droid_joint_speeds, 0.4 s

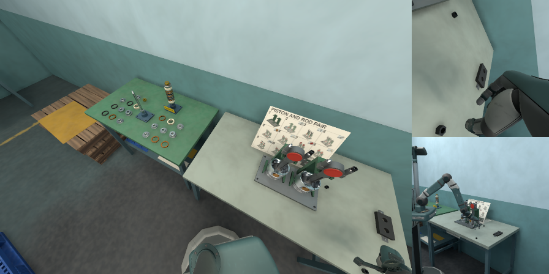R joints -3 42 117 -24 -40, 617 15 105, 26 -37 -89, 84 55 1, 18, tips 15 24 125, 15 70 126, 7 43 74. Torso joints 701. Base. Head 79 55. Camera -46 244 842, 11 56 -82, 98 -19 0

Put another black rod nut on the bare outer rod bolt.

[0.13, 0.22, -0.10, -0.10, -0.04, 0.81, 0.000, 0.000, 0.000, 0.000, 0.000, 0.000, 0.000, 0.000, 0.000, 0.000, 0.000, 0.000, 0.000, 0.00, 0.00]
